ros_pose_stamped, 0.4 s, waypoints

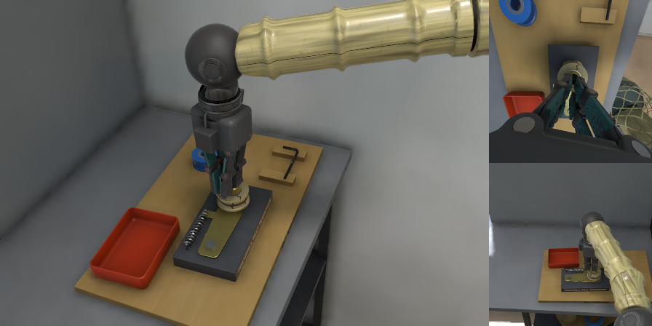R 756 226 112, 1 1 -100, -75 -66 -1, 8. Camera 142 322 660, 75 -16 -64, -24 -97 -5
pose: {position: {x: 0.7560, y: 0.2259, z: 0.1122}, orientation: {x: -0.912, y: 0.411, z: -0.003, w: 0.005}}
gripper: {position: 0.0077}

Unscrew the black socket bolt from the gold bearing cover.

pose: {position: {x: 0.7527, y: 0.2157, z: 0.1100}, orientation: {x: -0.999, y: 0.040, z: 0.002, w: 0.001}}
gripper: {position: 0.0003}
